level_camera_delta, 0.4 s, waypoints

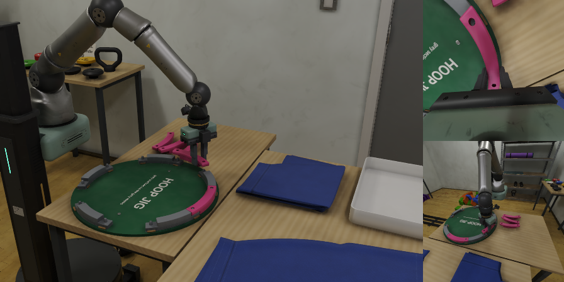R -41 640 1288, 0 100 0, 81 0 59, 25. Camera 685, 0 41 91, 100 0 0

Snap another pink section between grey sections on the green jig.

R500508501503500503475
